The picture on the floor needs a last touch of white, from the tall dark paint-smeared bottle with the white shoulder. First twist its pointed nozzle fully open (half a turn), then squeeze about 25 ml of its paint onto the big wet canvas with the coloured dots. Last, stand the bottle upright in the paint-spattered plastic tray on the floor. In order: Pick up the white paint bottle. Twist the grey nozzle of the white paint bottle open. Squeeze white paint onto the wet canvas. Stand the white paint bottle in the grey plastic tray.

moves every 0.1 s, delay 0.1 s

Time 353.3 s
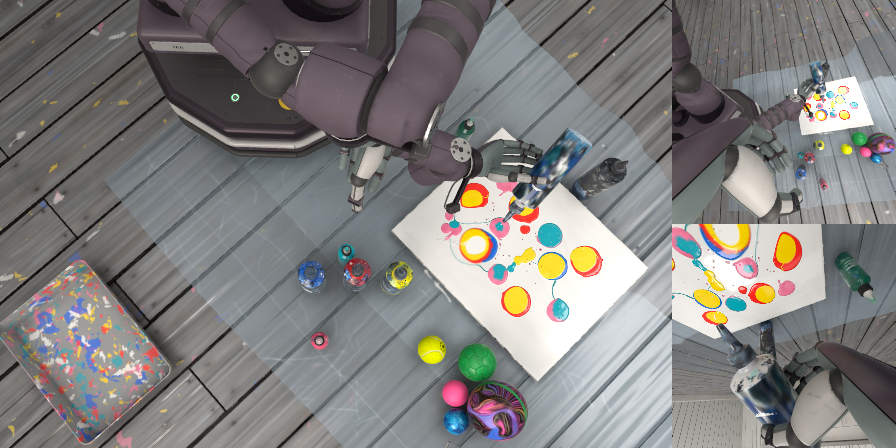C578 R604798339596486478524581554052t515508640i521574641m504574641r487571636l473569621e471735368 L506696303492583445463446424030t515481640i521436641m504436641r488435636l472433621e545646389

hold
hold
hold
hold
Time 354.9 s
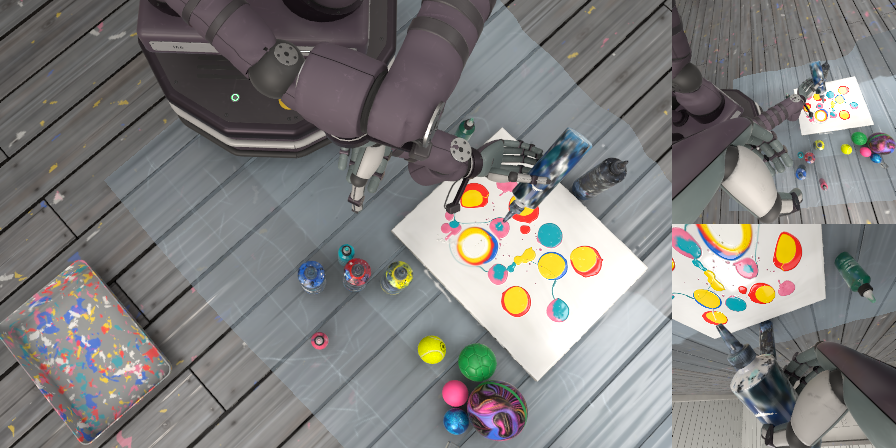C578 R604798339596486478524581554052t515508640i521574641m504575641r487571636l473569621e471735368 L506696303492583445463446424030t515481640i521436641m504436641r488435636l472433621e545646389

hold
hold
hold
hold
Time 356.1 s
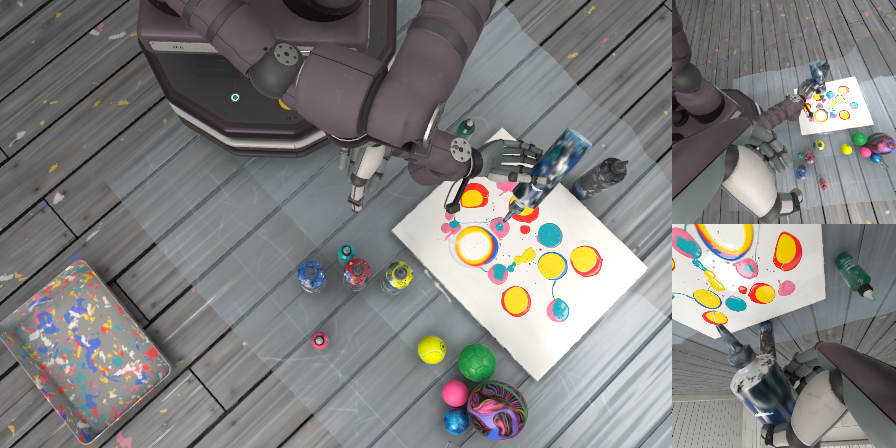C578 R604798339596486478524581554052t515508640i521574641m504575641r487571636l473569621e471735368 L506696303492583445463446424030t515481640i521436641m504436641r488435636l472433621e545646389

hold
hold
hold
hold
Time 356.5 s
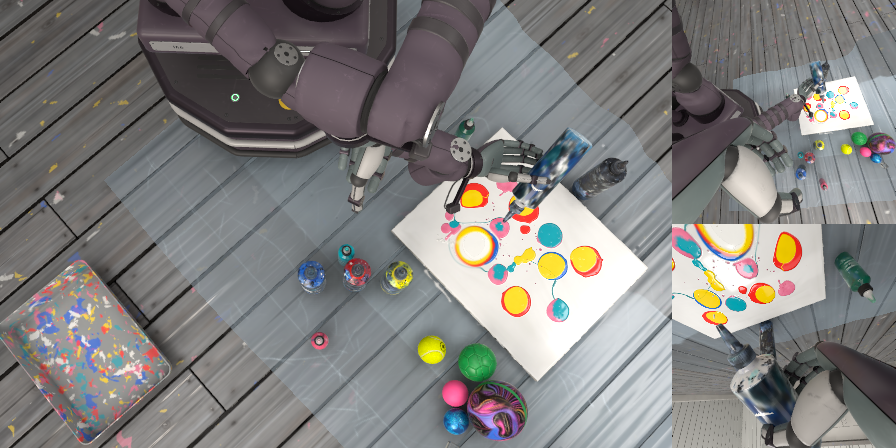C578 R604798339596486478524581554052t515508640i521574641m504575641r487571636l473569621e471735368 L506696303492583445463446424030t515481640i521436641m504436641r488435636l472433621e545646389

hold
hold
Rr501494498
hold
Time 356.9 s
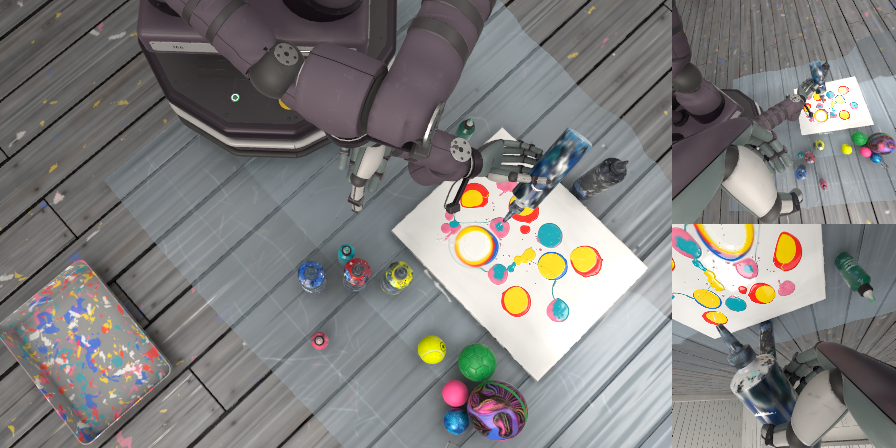C578 R604798339596486478524581554052t515508640i521574641m504575641r487571636l473569621e471735368 L506696303492583445463446424030t515481640i521436641m504436641r488435636l472433621e545646389

hold
hold
hold
hold
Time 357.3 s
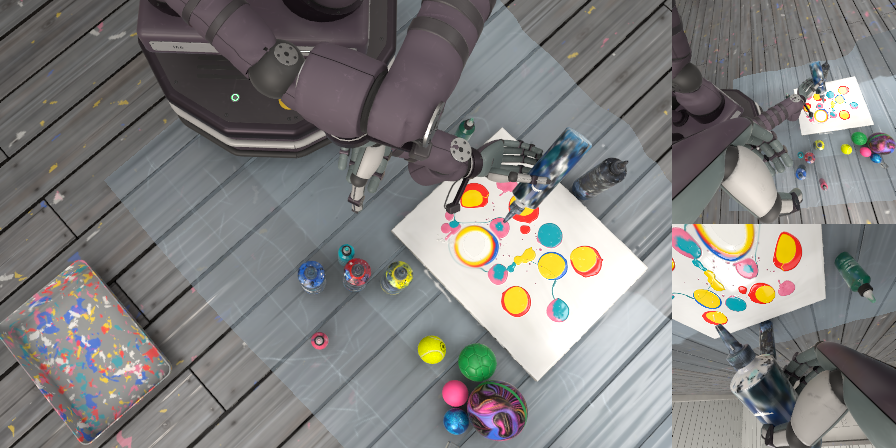C578 R604798339596486478524581554052t515508640i521574641m504575641r488571636l473569621e471735368 L506696303492583445463446424030t515481640i521436641m504436641r488435636l472433621e545646389

hold
hold
hold
hold
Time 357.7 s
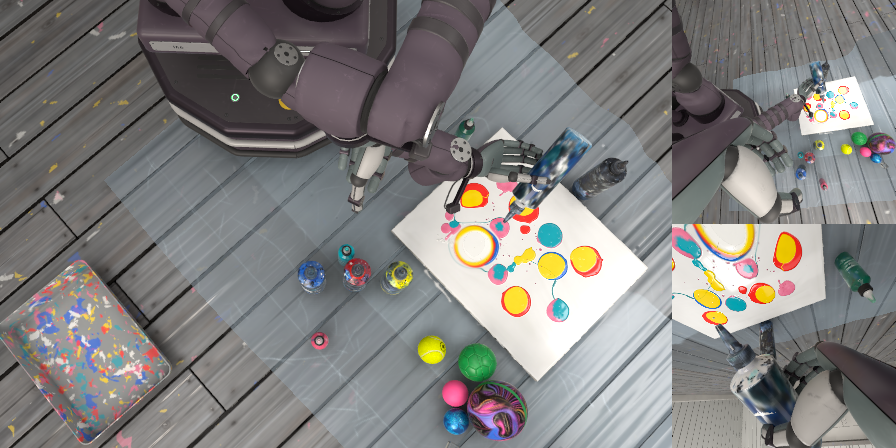C578 R604798339596486478524581554052t515508640i521574641m504575641r488571636l473569621e471735368 L506696303492583445463446424030t515481640i521436641m504436641r488435636l472433621e545646389

hold
hold
hold
hold
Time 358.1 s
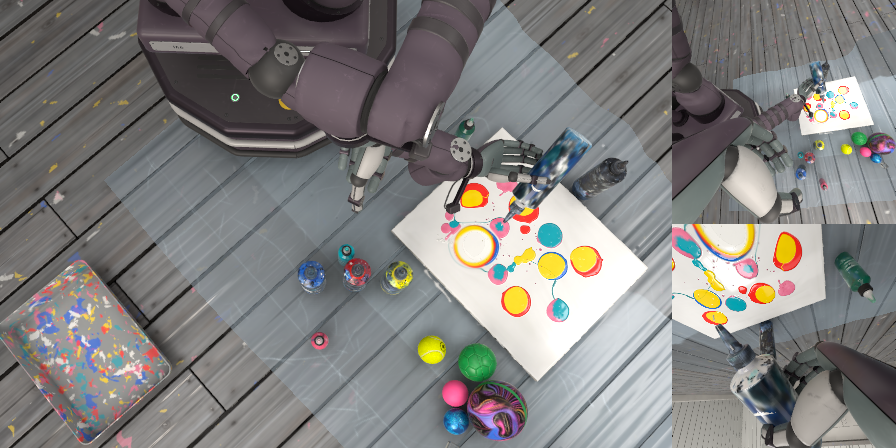C578 R604798339596486478524581554052t515508640i521574641m504575641r488571636l473569621e471735368 L506696303492583445463446424030t515481640i521436641m504436641r488435636l472433621e545646389

hold
hold
hold
hold
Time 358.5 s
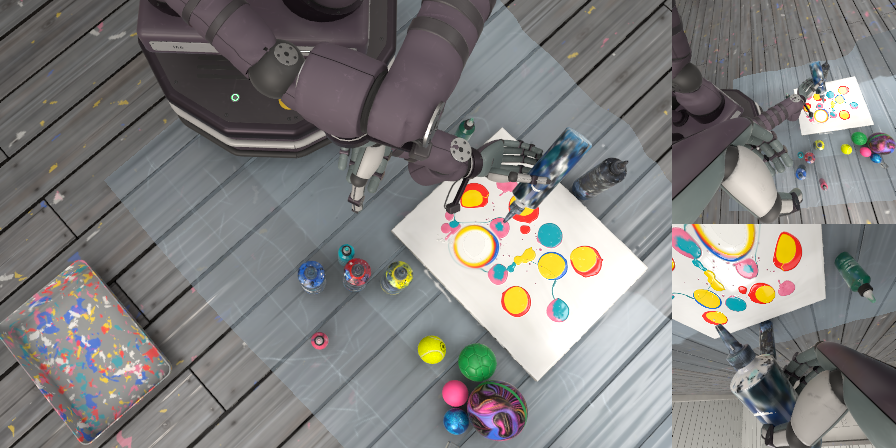C578 R604798339596486478524581554052t515508640i521574641m504575641r488571636l473569621e471735368 L506696303492583445463446424030t515481640i521436641m504436641r488435636l472433621e545646389

hold
hold
hold
hold
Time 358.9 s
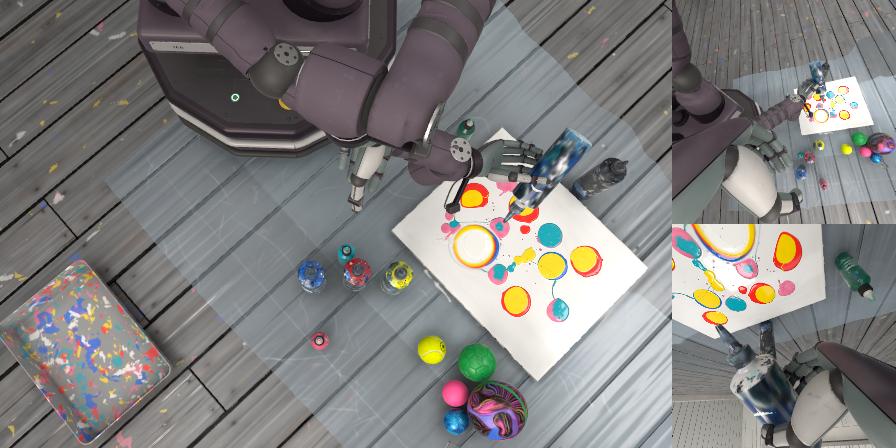C578 R604798339596486478524581554052t515508640i521574641m504575641r488571636l473569621e471735368 L506696303492583445463446424030t515481640i521436641m504436641r488435636l472433621e545646389

hold
hold
hold
hold
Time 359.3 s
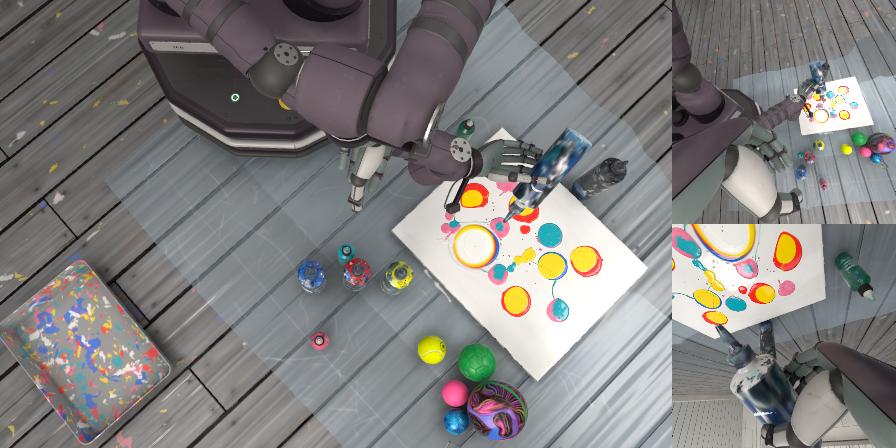C578 R604798339596486478524581554052t515508640i521574641m504575641r488571636l473569621e471735368 L506696303492583445463446424030t515481640i521436641m504436641r488435636l472433621e545646389

Rt496530494r501495499
hold
hold
hold
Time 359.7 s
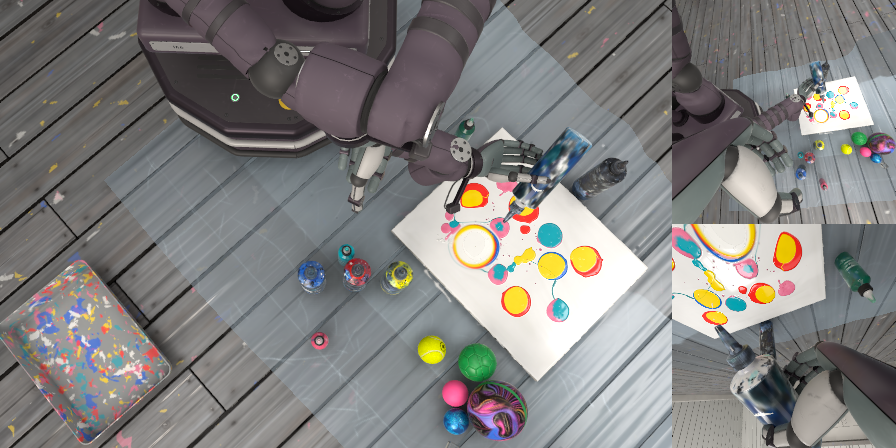C578 R604798339596486478524581554052t514508640i521574641m504575641r488572636l473569621e471735368 L506696303492583445463446424030t515481640i521436641m504436641r488435636l472433621e545646389

hold
hold
hold
hold
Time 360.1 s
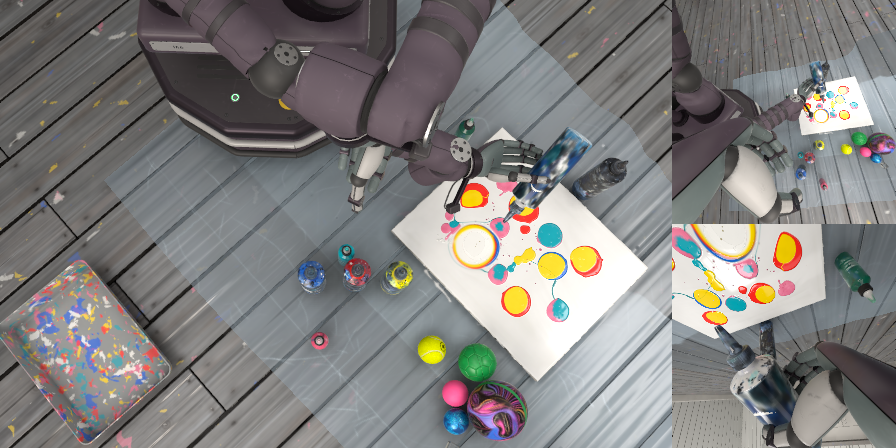C578 R604798339596486478524581554052t514508640i521574641m504575641r488572636l473569621e471735368 L506696303492583445463446424030t515481640i521436641m504436641r488435636l472433621e545646389

Rt499530494m501486495
hold
hold
hold
